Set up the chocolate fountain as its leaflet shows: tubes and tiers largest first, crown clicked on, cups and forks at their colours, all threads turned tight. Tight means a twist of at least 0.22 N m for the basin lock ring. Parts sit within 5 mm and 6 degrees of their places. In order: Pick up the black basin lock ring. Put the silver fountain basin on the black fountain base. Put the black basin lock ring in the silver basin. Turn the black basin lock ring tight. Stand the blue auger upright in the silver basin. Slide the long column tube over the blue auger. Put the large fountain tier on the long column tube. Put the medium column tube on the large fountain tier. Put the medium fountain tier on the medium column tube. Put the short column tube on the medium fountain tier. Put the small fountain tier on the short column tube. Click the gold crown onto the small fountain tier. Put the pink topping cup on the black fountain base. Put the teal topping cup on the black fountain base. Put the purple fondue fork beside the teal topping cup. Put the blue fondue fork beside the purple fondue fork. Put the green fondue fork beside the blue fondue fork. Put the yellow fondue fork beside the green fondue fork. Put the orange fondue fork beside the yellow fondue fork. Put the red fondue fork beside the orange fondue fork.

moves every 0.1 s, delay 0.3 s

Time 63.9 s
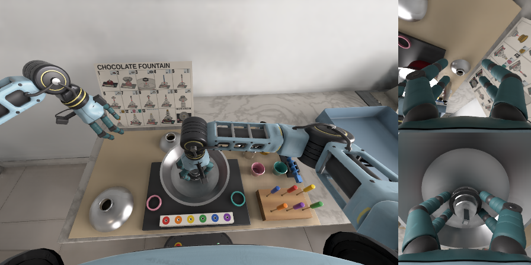C554 R497635306500600500406500467052t519466630i519535631m481534631r481468631e573581297 L425609336523597512454500589058t519538631i519463631m481463631r481537631e378557261 E497554

R501499499500488500500r500498500
R501499499500476500500
R501499499500459500500t500499501
R501499499500446500500
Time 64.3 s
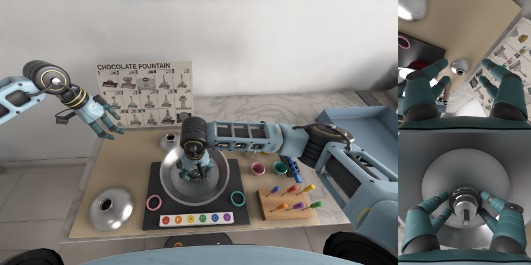C554 R497636306500600500407500463055t519465630i519536631m481535631r481466631e573581298 L425609336523597512454500589058t519538631i519463631m481463631r481537631e378557261 E497554

R501500499500436500500
R501499499500431500500
R501500499500429500500
R501499499500428500500
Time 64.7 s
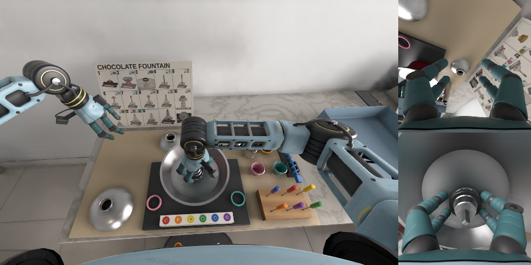C554 R497635306500600500440500420056t519464631i519536631m481536631r481465631e573578299 L425609336523597512454500589058t519538631i519463631m481463631r481537631e378557261 E497554

R501499499500428500500
R501499499500427500500
R501499499500427500500
R501500499500427500500
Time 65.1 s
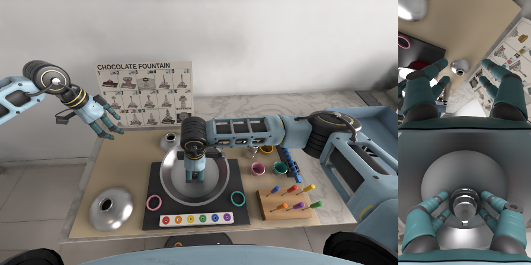C554 R497636306500600500517500402056t519464631i519536631m481536631r481465631e573573301 L425609336523597512454500589058t519538631i519463631m481463631r481537631e378557261 E497554

R501499499500428501500
R501499499500428501500
R501499499500428501500
R501500500500427500500
